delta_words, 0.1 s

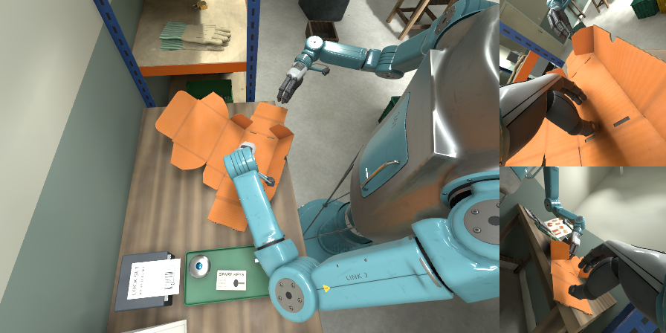R 146 624 640, -36 77 -52, -45 -63 -63, 41, tips 15 19 125, 21 75 125, 5 75 125. L -3 666 380, -14 99 4, -18 1 -98, 51, tips 15 -13 125, 21 -80 126, 4 -79 126. Base. Camera 684, 2 87 49, 100 -2 0

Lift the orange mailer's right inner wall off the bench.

R right 10 down 13 away 15 tipaway 4 ccw 6 tipleft 9 close 1t500499500i500500500 L left 1 down 11 near 2 tipnear 1 open 1t502500500i501495501m500500500 B500500500
